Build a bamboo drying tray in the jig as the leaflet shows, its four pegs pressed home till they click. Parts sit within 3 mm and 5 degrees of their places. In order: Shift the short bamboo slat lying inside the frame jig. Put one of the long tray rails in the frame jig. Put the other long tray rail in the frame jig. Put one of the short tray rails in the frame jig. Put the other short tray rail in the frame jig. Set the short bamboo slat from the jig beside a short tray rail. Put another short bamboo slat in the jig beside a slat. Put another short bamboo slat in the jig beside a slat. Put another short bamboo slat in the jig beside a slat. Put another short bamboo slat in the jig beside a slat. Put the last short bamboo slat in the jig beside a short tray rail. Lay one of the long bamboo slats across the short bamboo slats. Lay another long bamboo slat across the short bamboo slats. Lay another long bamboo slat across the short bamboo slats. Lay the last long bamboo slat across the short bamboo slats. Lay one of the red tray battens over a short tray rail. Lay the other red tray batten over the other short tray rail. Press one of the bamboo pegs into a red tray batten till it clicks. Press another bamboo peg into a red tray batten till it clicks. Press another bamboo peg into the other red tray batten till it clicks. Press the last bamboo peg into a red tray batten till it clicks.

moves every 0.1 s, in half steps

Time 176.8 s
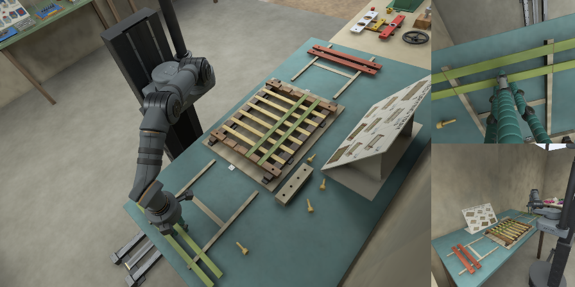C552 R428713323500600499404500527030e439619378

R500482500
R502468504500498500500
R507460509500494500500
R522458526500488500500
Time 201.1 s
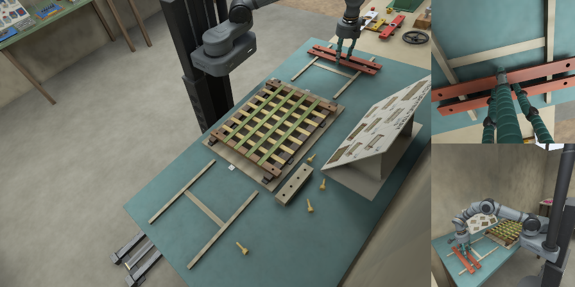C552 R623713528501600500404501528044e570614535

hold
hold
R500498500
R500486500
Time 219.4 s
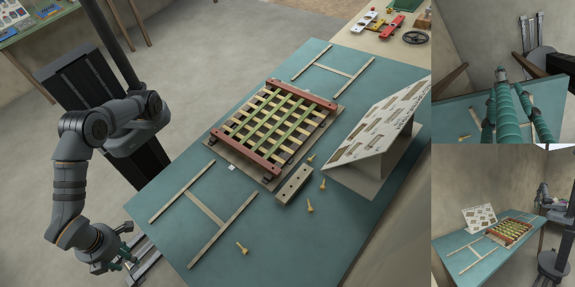C552 R390700296500600499403500524052e399601349

R532486501500504500500
R558486499500510500500
R582492499500514500500
R598496498500516500500
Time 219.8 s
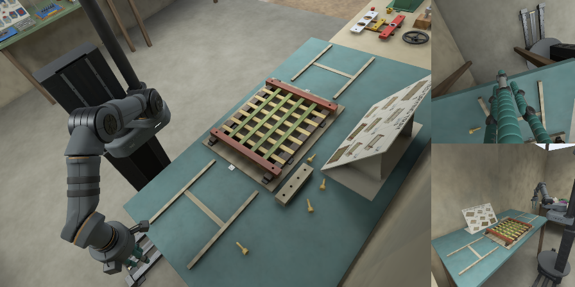C552 R402697296500600499405500530033e406600350

R604500498500518500500
R604500498502520500500
R604500498502520500500
R603500496500522500500
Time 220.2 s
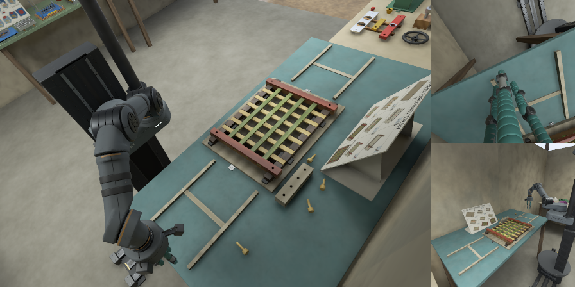C552 R428697295499600500411499546033e418602350

R604502498498522498500
R604500498498520498500
R604500498500520498500
R603500496500522498500
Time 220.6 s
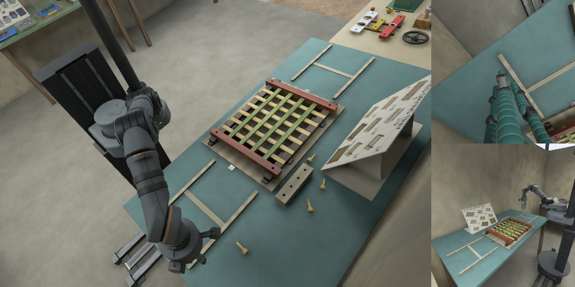C552 R449697295499600500419499559034e431607348

R601504496500520500500
R595512498498518500500
R584522499498516498500
R564536499500512498500e533552489
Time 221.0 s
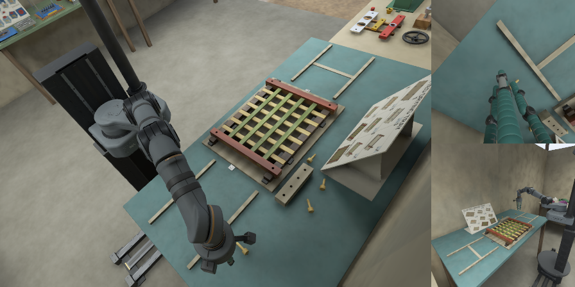C552 R472701295499600500429499571033e442616345

R544546498500510498500
R524546496498506498500
R510538497
R502520498
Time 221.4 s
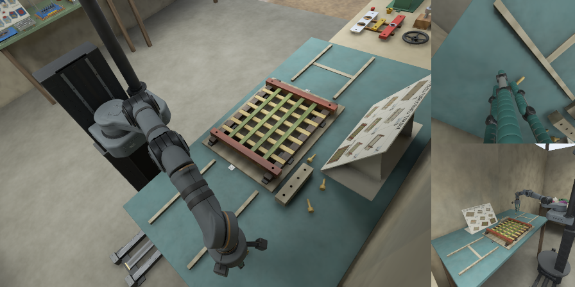C552 R476710295499600500432499573033e446625343

R500506500
hold
hold
R515500507500502498500
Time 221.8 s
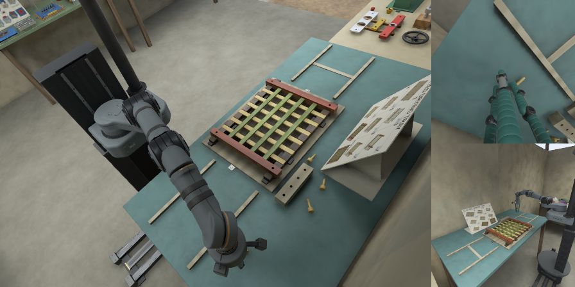C552 R477710295500600500432500573033e446625344

R533502517
R544504522498502500500
R546506522498504500500
R531512515498502500500
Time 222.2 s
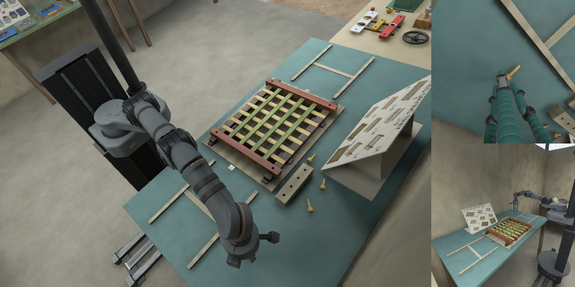C552 R486711300500600499434501575033e450627346

R510522503
R500524498
R500522498
R500514500
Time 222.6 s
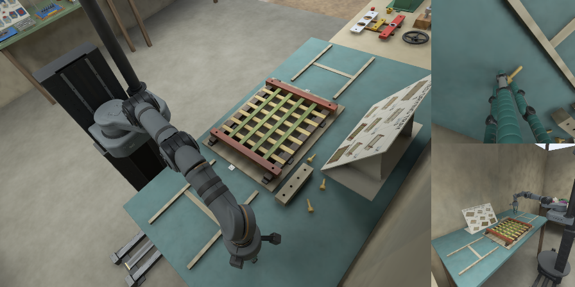C552 R486716299500600499434501575033e451630346

hold
hold
hold
R500500500500500500479
hold
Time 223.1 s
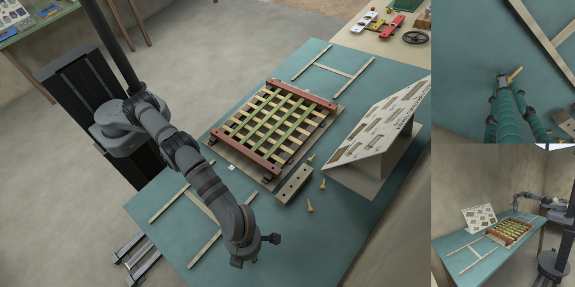C552 R486716299500600499434501575032e451631346

hold
hold
hold
hold
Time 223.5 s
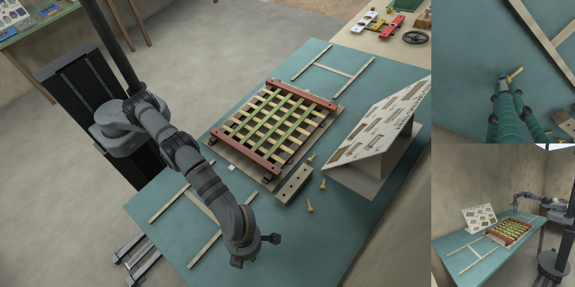C552 R486716299500600499434501575022e451631346

hold
hold
hold
hold
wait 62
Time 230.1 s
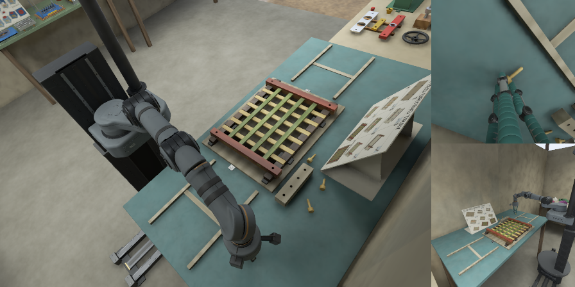C552 R486716299500600499434501575021e451631346

R502482500500496498500
R502462500498490498500
R500442500494480496500
R502432504491472491500e487446535
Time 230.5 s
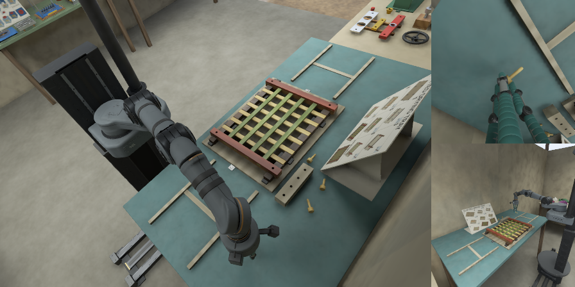C552 R487709299503600497428505569021e450624349

R505430508489470487500
R509434517489470487500
R512444527489470485500
R515456535491472483500
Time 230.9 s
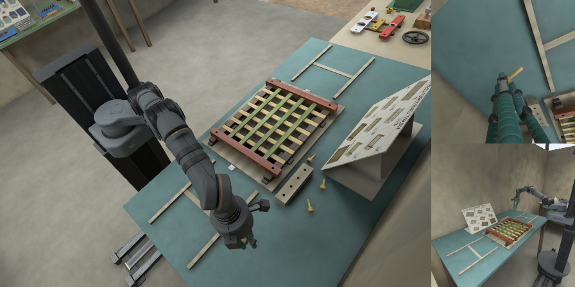C552 R489693304518598489414521547021e446612359

R519468544491472481500
R520480548491472481500
R522488548492472479500
R522494548494472479500
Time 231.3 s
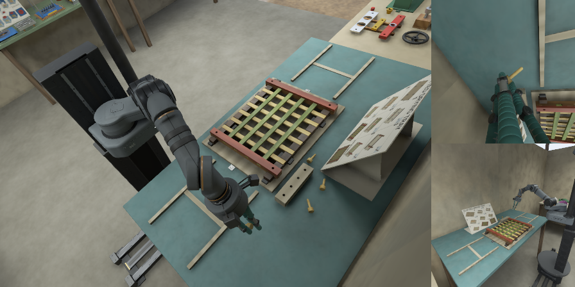C552 R494689314535593488411537525021e440605371

R520498548494472477500
R520498548494474475500e473504532
R520498546496474476500
R520498548498474476500
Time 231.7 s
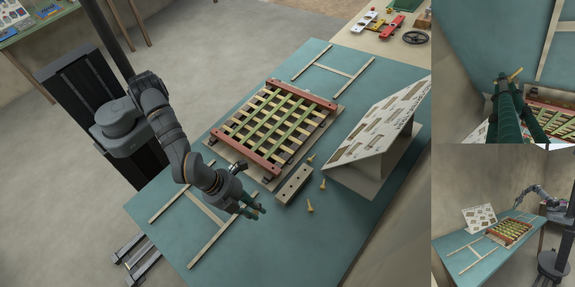C552 R498688325553584493416554505021e435605378

R518498546500474474500
R518498546500474474500
R518496546500474474500
R520498546502474474500
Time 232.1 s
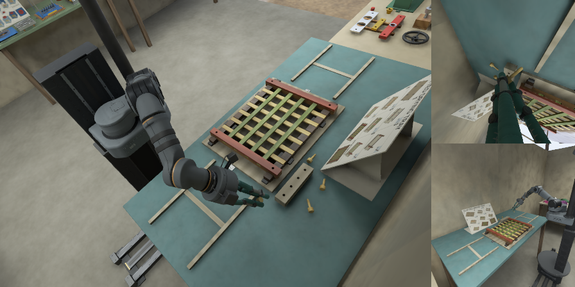C552 R502688335569572505428569490021e430608380

R520498546504474472500
R518498546504474472500
R516496547506474472500e493544483
R516496549506474474500
